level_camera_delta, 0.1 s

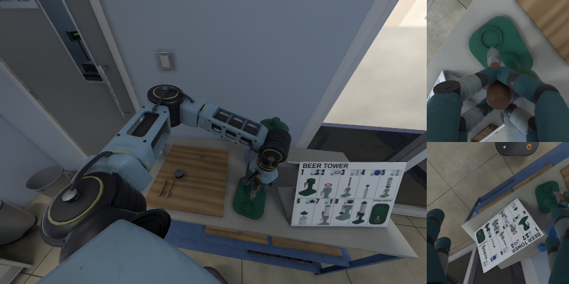R 349 93 24, 0 100 0, -75 0 66, 112, tips 19 -66 131, 19 66 131, -19 66 131, -19 -66 131. L 164 465 288, 5 99 15, -56 -10 82, 0, tips 19 4 130, 19 -6 130, -19 -6 131, -19 3 130. Base. Head 41 42. Camera 707, 0 68 74, 100 0 0

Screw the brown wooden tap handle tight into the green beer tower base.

R500500500500500500500 L500500501504570510500t500477486i500532476m500533476r500469476 B500500500 E499500
